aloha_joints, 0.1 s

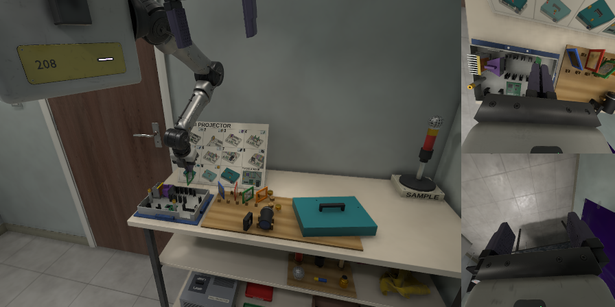R joints 100 14 -81 104 -81 91 -23, 437 50 651, 5 14 -99, 91 40 11, 94. L joints -27 63 -63 123 2 -83 11, -20 372 159, -16 41 -90, 92 39 1, 2. Torso joints 693. Base. Camera 702 -264 640, -56 72 -41, 80 60 -4
[-0.463, 1.091, -1.108, 2.142, 0.034, -1.447, 0.193, 0.02, 1.738, 0.245, -1.415, 1.812, -1.421, 1.582, -0.395, 1.00, 0.693, 0.000, 0.000, 0.000]

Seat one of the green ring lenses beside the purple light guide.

[-0.525, 1.015, -1.156, 2.116, -0.071, -1.469, 0.243, 0.00, 1.739, 0.244, -1.415, 1.812, -1.422, 1.582, -0.395, 1.00, 0.693, 0.000, 0.000, 0.000]
